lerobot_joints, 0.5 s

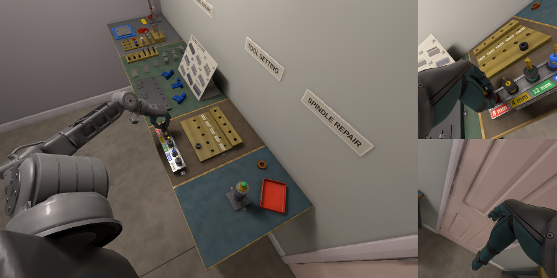R joints -1 70 49 135 85 -107 31, 344 -400 484, 0 0 -100, 100 0 0, 96, tips 15 -12 123, 21 106 124, 4 106 125, -13 107 122. L joints -48 37 50 95 80 -53 -42, 247 664 69, -1 1 -100, -100 -1 1, 18, tips 16 -29 124, 25 -62 126, 6 -61 125, -10 -44 55. Torso joints 688. Base. Head 63 56. Camera 192 64 781, 25 50 -83, 89 -45 0
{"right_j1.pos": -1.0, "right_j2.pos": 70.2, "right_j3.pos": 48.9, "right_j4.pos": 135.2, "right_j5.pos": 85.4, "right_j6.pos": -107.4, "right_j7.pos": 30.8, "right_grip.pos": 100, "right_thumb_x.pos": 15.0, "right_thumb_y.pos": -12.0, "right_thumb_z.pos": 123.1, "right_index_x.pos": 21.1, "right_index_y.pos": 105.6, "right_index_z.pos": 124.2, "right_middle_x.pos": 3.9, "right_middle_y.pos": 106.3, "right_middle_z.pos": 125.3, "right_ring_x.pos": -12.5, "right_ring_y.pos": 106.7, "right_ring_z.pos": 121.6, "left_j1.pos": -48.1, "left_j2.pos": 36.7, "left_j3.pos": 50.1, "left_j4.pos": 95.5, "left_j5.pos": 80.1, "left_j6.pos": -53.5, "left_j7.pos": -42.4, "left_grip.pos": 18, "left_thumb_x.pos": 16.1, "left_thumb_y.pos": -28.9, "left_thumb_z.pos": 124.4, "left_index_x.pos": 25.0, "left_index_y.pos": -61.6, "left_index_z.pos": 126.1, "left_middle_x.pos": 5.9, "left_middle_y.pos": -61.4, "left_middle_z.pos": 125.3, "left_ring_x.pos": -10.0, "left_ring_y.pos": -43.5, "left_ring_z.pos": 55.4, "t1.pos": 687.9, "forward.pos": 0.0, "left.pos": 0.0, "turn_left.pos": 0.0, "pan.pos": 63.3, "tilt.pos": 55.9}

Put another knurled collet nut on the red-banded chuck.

{"right_j1.pos": -0.9, "right_j2.pos": 70.3, "right_j3.pos": 48.9, "right_j4.pos": 135.2, "right_j5.pos": 85.4, "right_j6.pos": -107.4, "right_j7.pos": 30.8, "right_grip.pos": 100, "right_thumb_x.pos": 14.9, "right_thumb_y.pos": -12.0, "right_thumb_z.pos": 123.1, "right_index_x.pos": 21.1, "right_index_y.pos": 105.6, "right_index_z.pos": 124.3, "right_middle_x.pos": 3.9, "right_middle_y.pos": 106.3, "right_middle_z.pos": 125.3, "right_ring_x.pos": -12.6, "right_ring_y.pos": 106.7, "right_ring_z.pos": 121.6, "left_j1.pos": -37.4, "left_j2.pos": 53.0, "left_j3.pos": 40.3, "left_j4.pos": 71.9, "left_j5.pos": 100.7, "left_j6.pos": -82.5, "left_j7.pos": -99.1, "left_grip.pos": 3, "left_thumb_x.pos": 16.9, "left_thumb_y.pos": -46.8, "left_thumb_z.pos": 119.4, "left_index_x.pos": 23.0, "left_index_y.pos": -52.4, "left_index_z.pos": 123.4, "left_middle_x.pos": 5.7, "left_middle_y.pos": -53.3, "left_middle_z.pos": 122.1, "left_ring_x.pos": -9.9, "left_ring_y.pos": -43.6, "left_ring_z.pos": 55.4, "t1.pos": 687.8, "forward.pos": 0.0, "left.pos": 0.0, "turn_left.pos": 0.0, "pan.pos": 63.2, "tilt.pos": 55.9}
